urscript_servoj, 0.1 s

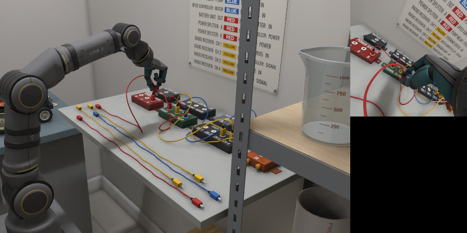R joints 0 -1 7 81 0 60 17, 502 74 134, 5 18 -98, 99 -11 3, 1, tips 13 29 104, 15 48 105, 6 37 53. Torso joints 323. Base. Camera -134 -864 511, 56 73 -39, 80 -61 0
servoj([0.0051, -0.0196, 0.1226, 1.4178, 0.0034, 1.0485, 0.2931])
rq_move(251)
set_thumb([0.013, 0.029, 0.104])
set_index([0.015, 0.048, 0.105])
set_middle([0.006, 0.037, 0.053])
set_torso([0.323])
set_base([0.000, 0.000, 0.0000])

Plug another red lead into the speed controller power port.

servoj([-0.0064, 0.2313, 0.1398, 1.1672, 0.1008, 0.9990, 0.3669])
rq_move(253)
set_thumb([0.015, 0.042, 0.099])
set_index([0.016, 0.035, 0.100])
set_base([0.000, 0.000, -0.0004])
